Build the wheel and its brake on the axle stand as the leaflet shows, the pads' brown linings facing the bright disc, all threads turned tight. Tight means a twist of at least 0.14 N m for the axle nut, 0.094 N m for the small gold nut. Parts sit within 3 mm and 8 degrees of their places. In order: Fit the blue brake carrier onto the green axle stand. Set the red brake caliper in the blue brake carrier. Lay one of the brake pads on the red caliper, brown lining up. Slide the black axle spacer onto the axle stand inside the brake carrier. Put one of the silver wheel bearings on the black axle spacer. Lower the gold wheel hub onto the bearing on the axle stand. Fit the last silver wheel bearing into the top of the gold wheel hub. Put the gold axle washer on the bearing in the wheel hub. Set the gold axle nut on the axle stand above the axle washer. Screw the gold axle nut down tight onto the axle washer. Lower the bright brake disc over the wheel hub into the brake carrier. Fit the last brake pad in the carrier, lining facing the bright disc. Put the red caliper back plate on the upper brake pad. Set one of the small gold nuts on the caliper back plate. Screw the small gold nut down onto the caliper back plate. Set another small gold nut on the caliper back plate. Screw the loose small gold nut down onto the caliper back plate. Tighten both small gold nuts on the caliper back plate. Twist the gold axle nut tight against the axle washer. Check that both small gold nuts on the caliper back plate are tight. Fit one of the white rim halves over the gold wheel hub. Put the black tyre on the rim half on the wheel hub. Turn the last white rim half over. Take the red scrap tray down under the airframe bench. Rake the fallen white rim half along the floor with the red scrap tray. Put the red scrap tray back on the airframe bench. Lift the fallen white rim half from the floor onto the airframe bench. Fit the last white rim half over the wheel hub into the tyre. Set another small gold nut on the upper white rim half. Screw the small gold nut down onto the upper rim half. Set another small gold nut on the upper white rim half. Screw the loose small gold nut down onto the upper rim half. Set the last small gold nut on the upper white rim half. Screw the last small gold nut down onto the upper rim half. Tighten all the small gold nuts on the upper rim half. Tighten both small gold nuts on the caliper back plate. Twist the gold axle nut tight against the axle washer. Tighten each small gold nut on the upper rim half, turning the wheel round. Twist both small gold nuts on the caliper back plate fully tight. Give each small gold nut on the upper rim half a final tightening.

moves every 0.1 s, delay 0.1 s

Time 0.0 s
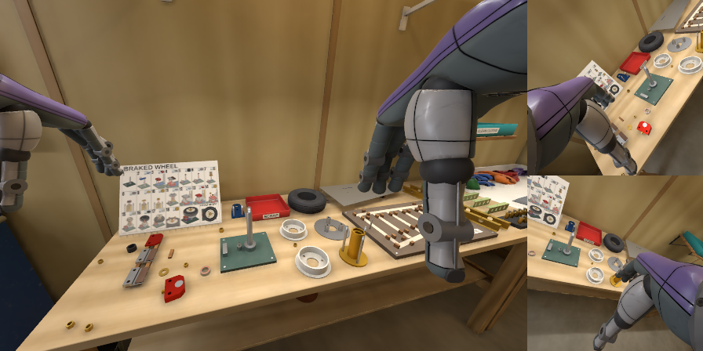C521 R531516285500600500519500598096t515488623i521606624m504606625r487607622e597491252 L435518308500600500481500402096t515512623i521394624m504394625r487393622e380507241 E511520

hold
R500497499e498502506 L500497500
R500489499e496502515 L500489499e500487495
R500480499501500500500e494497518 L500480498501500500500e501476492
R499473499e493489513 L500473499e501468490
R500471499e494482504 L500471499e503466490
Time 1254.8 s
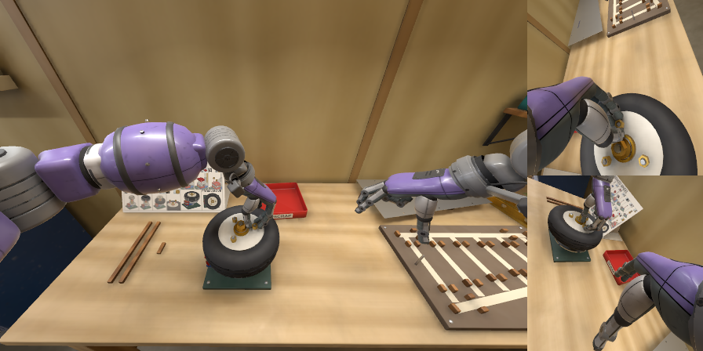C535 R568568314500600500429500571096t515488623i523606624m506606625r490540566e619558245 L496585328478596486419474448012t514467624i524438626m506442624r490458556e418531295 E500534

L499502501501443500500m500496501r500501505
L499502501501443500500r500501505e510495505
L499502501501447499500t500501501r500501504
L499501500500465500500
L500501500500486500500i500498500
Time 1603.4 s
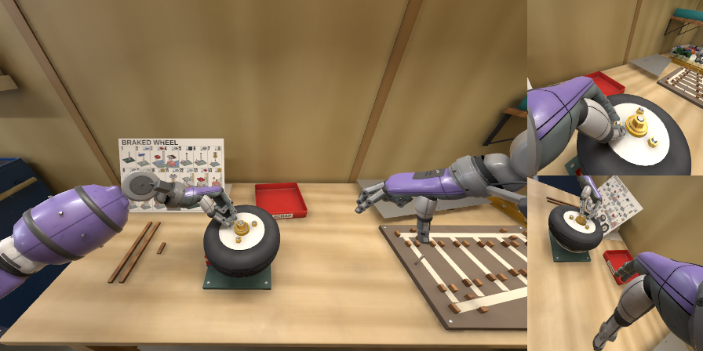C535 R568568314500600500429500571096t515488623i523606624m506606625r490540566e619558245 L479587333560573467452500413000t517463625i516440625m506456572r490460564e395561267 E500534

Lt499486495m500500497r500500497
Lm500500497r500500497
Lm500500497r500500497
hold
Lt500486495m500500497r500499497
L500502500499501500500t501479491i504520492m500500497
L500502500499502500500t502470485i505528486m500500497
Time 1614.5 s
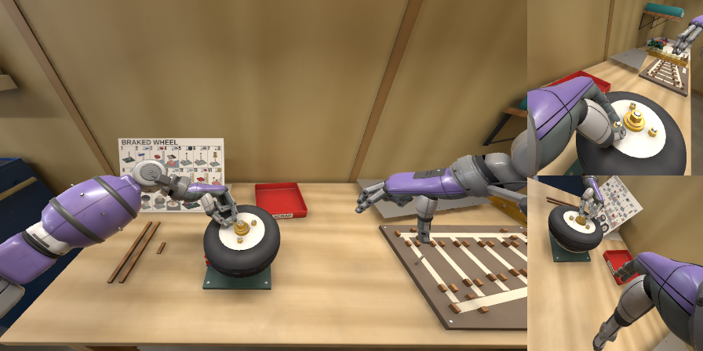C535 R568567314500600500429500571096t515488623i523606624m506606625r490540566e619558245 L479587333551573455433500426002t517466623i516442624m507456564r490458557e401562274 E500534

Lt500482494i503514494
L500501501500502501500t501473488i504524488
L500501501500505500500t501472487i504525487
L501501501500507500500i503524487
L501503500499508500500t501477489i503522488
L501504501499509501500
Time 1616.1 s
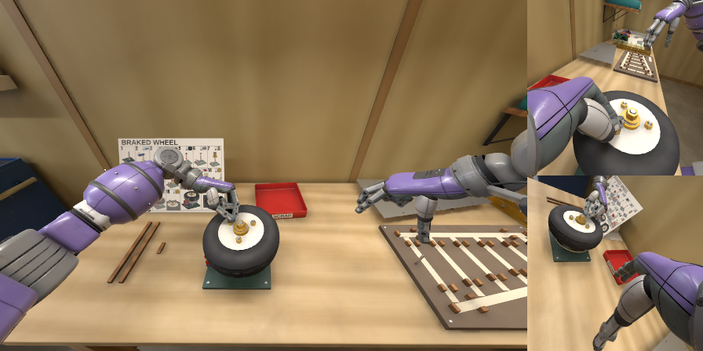C535 R568568314500600500429500571096t515488623i523606624m506606625r490540566e619558245 L480587333534573440413501451000t524451618i517449622m507455563r490457556e412561285 E500534

Lt491519506i498487504m499501511r500503510
hold
hold
Lt489516504i499494501
Lt492508501i499497500m500500501
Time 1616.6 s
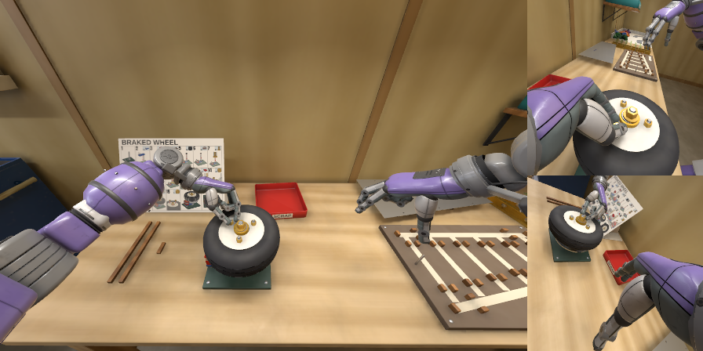C535 R568567314500600500429500571096t515488623i523606624m506606625r490540566e619558245 L479587333533573440413500451004t520466624i516438625m506456573r490460566e412561285 E500534

Lt497504500
Lt497503501
Lt496503501i499497501
hold
Li499497501
Lt495503500
hold
Ri498500500m499490501 Li499496500
Ri495500500m498464491
Ri493499500m499445468 Lt495502500
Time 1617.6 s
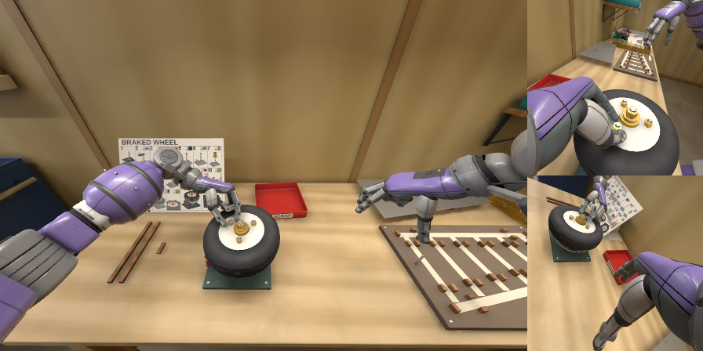C535 R568567314500600500429500571096t515488623i523606624m506604626r490540566e619558245 L479587333533573440413500451009t516470624i515437625m506456574r490460566e412560285 E500534

Ri494499500m501453455 Li499497501
Rm501477465
Lt494502501
Rm501498493 L500503500i499498501
Rm500500495 Lt494502500
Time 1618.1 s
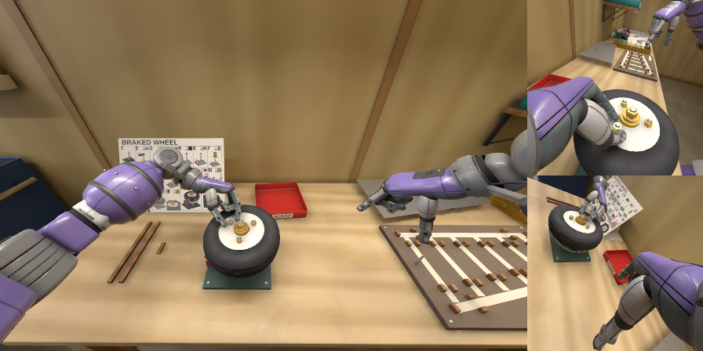C535 R568567314500600500429500571071t515488623i515605624m506544580r490540566e619558245 L479587333533573440413500451010t516470624i515435626m506456574r490460566e412560285 E500534

R494501502498499501500t500509501i500496501m500500496 L500501500i499499500
R480503507494497504500t500515501i500490501 L500494500
R465505511490495506500t500515501i500488501 L496485499500498500500
R453506515488493508500t500513500i500487500 L488474498499495499500t499500500i500501499
R447507515486492509500t500514500i500487500 L476474495499490499500t504499500i500502499
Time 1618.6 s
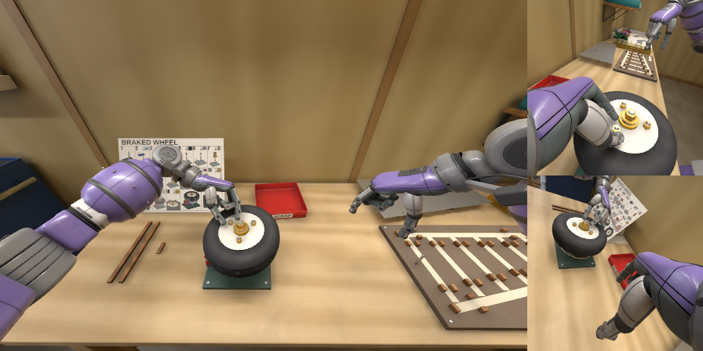C535 R560569316495600492427502568053t515502624i515595625m506544574r490540566e615560253 L479584333534573441413500450012t510472624i515434626m506456574r490460566e411559284 E500534

R445508515485492510500t500514500i500487500 L465482492499485498500e463492471
R446508515486492510500t500513500i500487500 L458492489498482498500t503499500e459493461
R445508516486492510500t500510500i500488500 L454495489498481497500e460492457
R446508516486492510500t500508500i500488500 L454496489498481497500t501499500
R445509516485492510500i500493500 L454496488497480498500
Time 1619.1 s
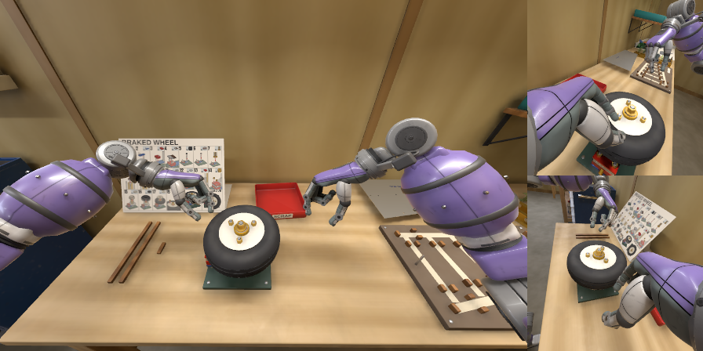C535 R532572323482592466417504556023t515521624i515574625m506543574r490540566e596567276 L462576329550571450429501430010t514471625i515436625m506456574r490460566e394556269 E500534

R446508516486492510500t500505499i500493499m500500499r500500499 L457495488497481498500
R445509516486492510500t500499500i500499500m500501500r500499500 L460496490498482498500
R448511515487493510500t500501500i500499500m500500501 L468497492499486499500
R458515512489495508500t501510497i501490497m500500499r500500499 L483499496499493499500
R471519508492496505500t500500501i499500500m500500501r500501500e473496508
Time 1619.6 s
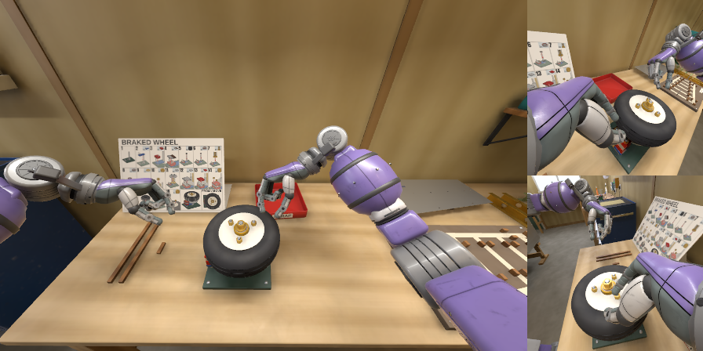C535 R503576330474575440409502541014t515526624i516567625m506544574r490540566e569567290 L441573324566567467456500410009t515470625i515436625m506456574r490460566e380547248 E500534

R486521505t500502500i500499500m500501500e490498503
R497518502500500501500t500510497i501491497m500500498r500500499e500501499
R501511500t500501500i500501500m500499500r500500501
Rt500506499i500496499m500500499r500500499
Rt500493502i499507502m500500501r500500501
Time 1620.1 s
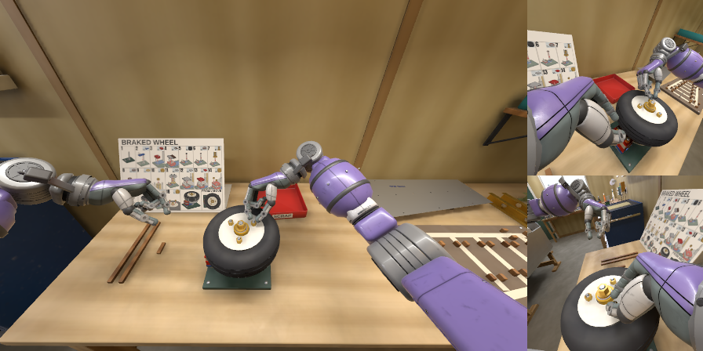C535 R495584332473569433407500538000t516536622i516558623m506543573r490540565e562567292 L440573324567567468457500410009t515470625i515436625m506456574r490460566e379546247 E500534

Rm500500501
Rt499496501
Rt500504500i500498500m500500499r500500499
Rt500500501i500499501m500501500r499500500
Rt500505499i500497499m500500499r500500499
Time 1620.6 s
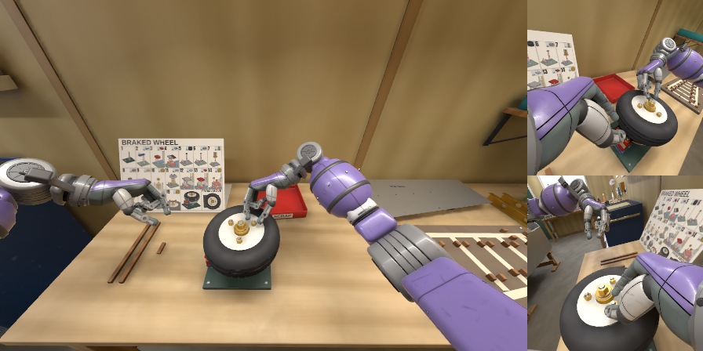C535 R495585332472570434408500538007t515531624i515564625m506543574r490540566e563567292 L440574324567567468457500410009t515470625i515436625m506456574r490460566e379546247 E500534

Rt500498500i500501500m500500501r500500501
hold
hold
Rt500496500i499502500
Rt500497500
hold
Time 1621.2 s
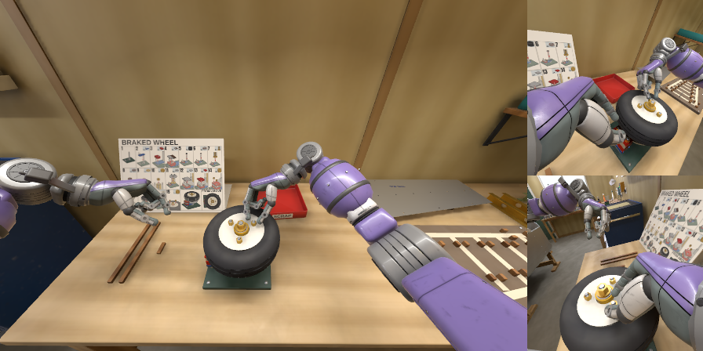C535 R496585332472570434408500538009t515530624i515564625m506544574r490540566e563567292 L440574324567567468457500410009t515470625i515436625m506456574r490460566e379546247 E500534

hold
R499503500
R499507500
R499509500
R500507500
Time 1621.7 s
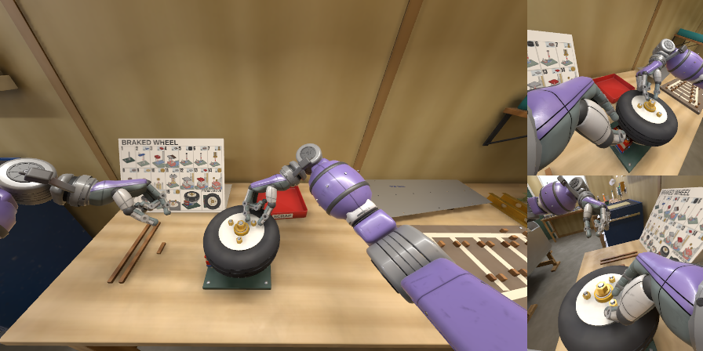C535 R495586333472570434408500538011t515528624i515564625m506544574r490540566e562567292 L440574324567567468457500410009t515470625i515436625m506456574r490460566e379546247 E500534

R500504500
hold
Ri500501501
hold
Rt498500501i500502501
hold
Rt498500500
hold
Rt497499500i499501500
hold
hold
R500503499t497499500
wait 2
Ri499502500
hold
Rt497501500i500499500
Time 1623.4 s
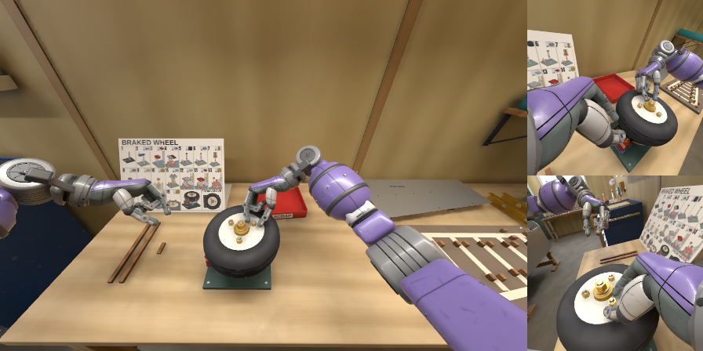C535 R495587333472570434408500538011t516529625i515565625m506544574r490540566e562568292 L440574324567567468457500410009t515470625i515436625m506456574r490460566e379546247 E500534

Rt499505500i501495500
hold
Rt499506500i501494500
Rt498506499i500495500
Rt498506499i500495500
Rt498503499i500497499
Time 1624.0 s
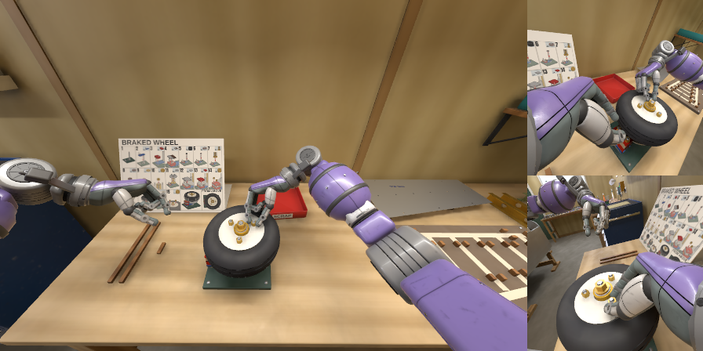C535 R495587333472570434408500538003t517534625i516559626m506544574r490540566e562568292 L440574324567567468457500410009t515470625i515436625m506456574r490460566e379546247 E500534

Rt499508497i501493497m500500499r500500499
Rt500513495i502488495m500500497r500500497
Rt500516495i502485495
Rt500515495i502486495m500500497r500500497
Rm500500497r500500497
Rm500500497r500500497
hold
Rm500500497r500501497
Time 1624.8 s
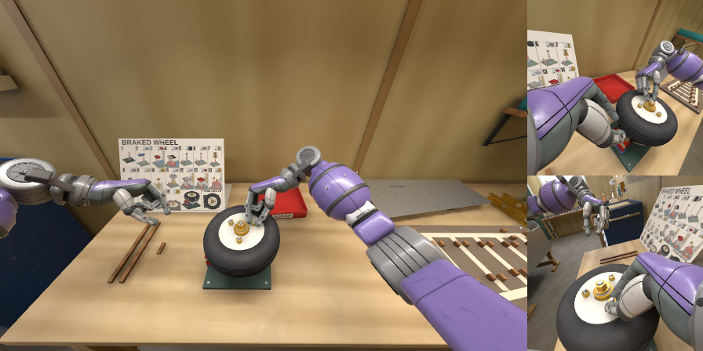C535 R495587332472570434408499538001t517535624i516558625m506544569r490540561e562568292 L440574324567567468457500410009t515470625i515436625m506456574r490460566e379546247 E500534

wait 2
Rm500500497r500501498
Rt501518493i503483493
R501502500500503500500t502527488i505474487
R501502500500506500500t502529487i505473486m500501498r500501499
R501502499500510499500
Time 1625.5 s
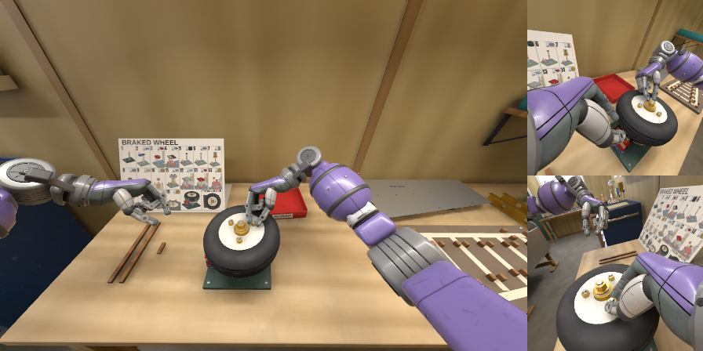C535 R495588332470570434409499541000t517536624i516557625m507544564r490542557e563568291 L440574324567567468457500410009t515470625i515436625m506456574r490460566e379546247 E500534

R501502499500512499500i505473486
R501502499500513500500
R502502499500513501500
hold
R500502500
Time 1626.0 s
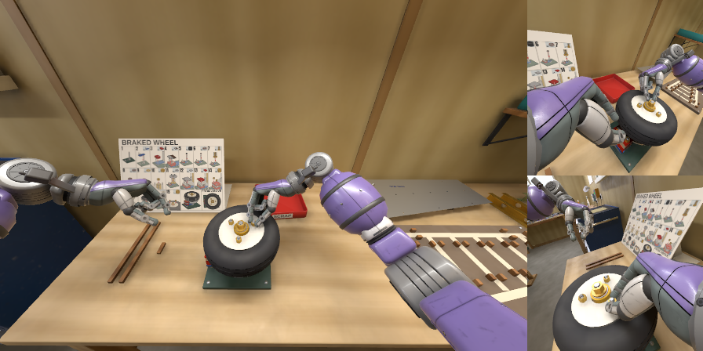C535 R496587332458570442418500558000t516536624i516558625m507545563r490543556e570574286 L440574324567567468457500410009t515470625i515436625m506456574r490460566e379546247 E500534

R499502501500501500500
hold
R500502500500502500500
R500503500500505500500
R501503500500508500500
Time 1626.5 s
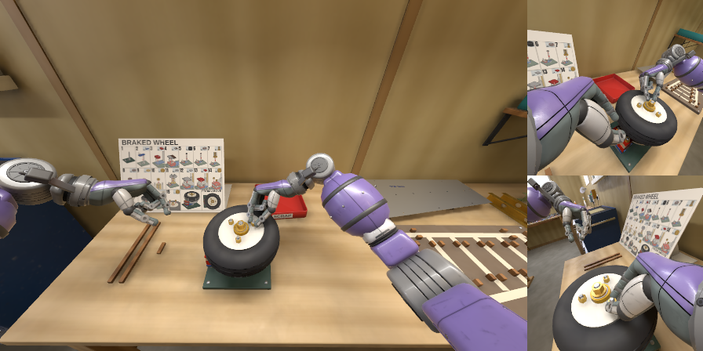C535 R495587332457570442420500560000t516536624i516557625m507545563r490543556e571575285 L440574324567567468457500410009t515470625i515436625m506456574r490460566e379546247 E500534

R501503500500510500500
R501502500500511500500
R501503500500511500500
R500503500500510500500
Rt504528487
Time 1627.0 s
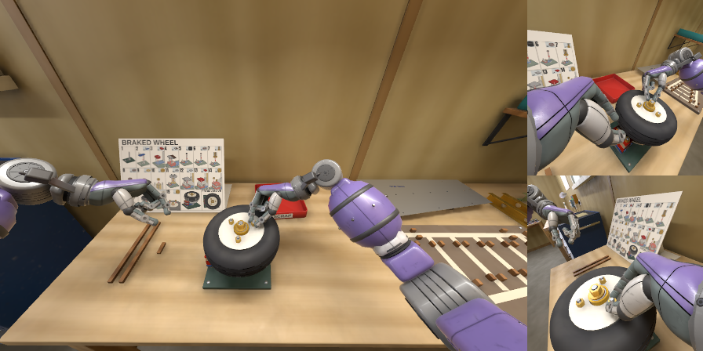C535 R496587332448570450431500572001t516536624i516558625m507545563r490543556e575578281 L440574324567567468457500410009t515470625i515436625m506456574r490460566e379546247 E500534

hold
hold
Rt503520492i504480491
Rt501506498i501494498
Rt499497501i498504501
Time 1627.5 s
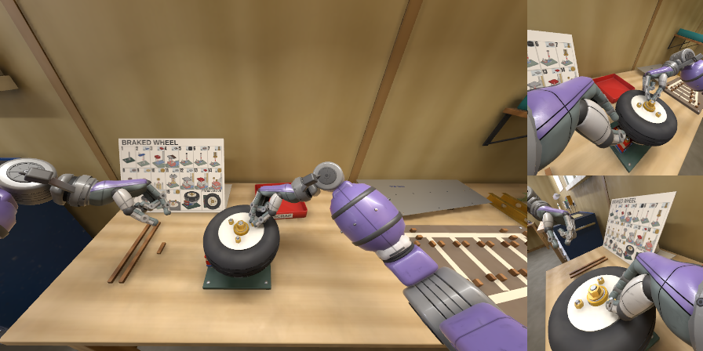C535 R496588332447570452433500574000t516539623i519553624m507545563r490543556e576579279 L440574324567567468457500410009t515470625i515436625m506456574r490460566e379546247 E500534

Rt500496501i498507502
R500505500t499496501i498508502
Rt500496500i498509502
Rt500495500i498512502
Ri497514503
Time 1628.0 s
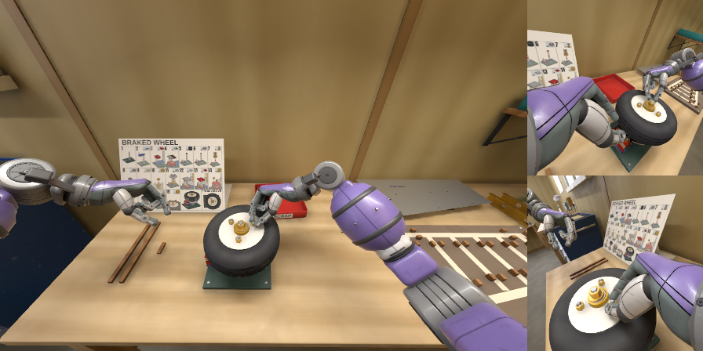C535 R496587332446569452433499574002t516533624i517553623m507545563r490543556e576579279 L440574324567567468457500410009t515470625i515436625m506456574r490460566e379546247 E500534

Rt500498500i497515503
Ri498506501m500500501
hold
Rt499499500
hold
Rt499498500
hold
R500502500500499500500
R499503501500492500500i499502500m499498511r500497510
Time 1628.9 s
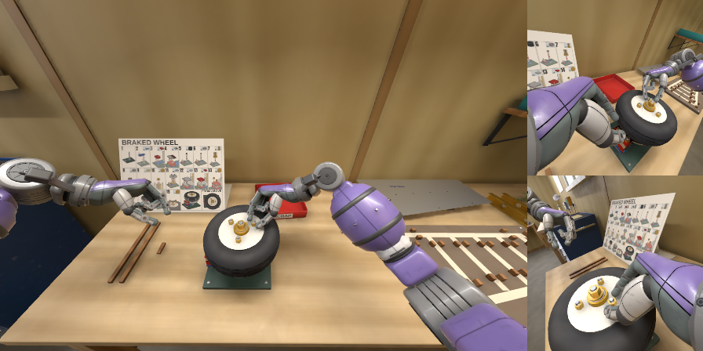C535 R496587332446569452433499574010t516529624i515564625m507545564r490543556e576579279 L440574324567567468457500410009t515470625i515436625m506456574r490460566e379546247 E500534

R499503502500485499500t499504499i500496499m500498509r500497509
R498503502499481499500t500509498i502491498m500500504r500499504
R498502501499483499500t500514497i502486496m500500497r500500497
R499501500500489500500t500511497r500500497
R500501499t499502500i500498500m500500497r500500497
